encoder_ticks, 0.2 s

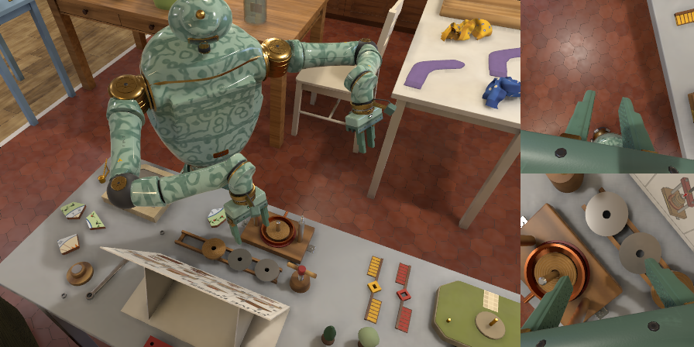R joints 88 22 -78 102 100 -112 100, 538 -52 104, 26 5 -97, 20 -98 0, 88. L joints 85 78 -59 126 114 -112 94, 473 373 202, 34 8 -94, 21 -98 0, 30. Torso joints 227. Base. Camera 1106 -293 1008, -61 29 -73, 44 90 -1
3045,2304,1155,3203,3182,775,3189,88,3014,2937,1375,3476,3345,770,3114,30,227,0,0,2048

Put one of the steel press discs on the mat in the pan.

3023,2332,1150,3208,3166,765,3266,88,3012,2937,1374,3476,3342,772,3114,30,228,0,0,2048
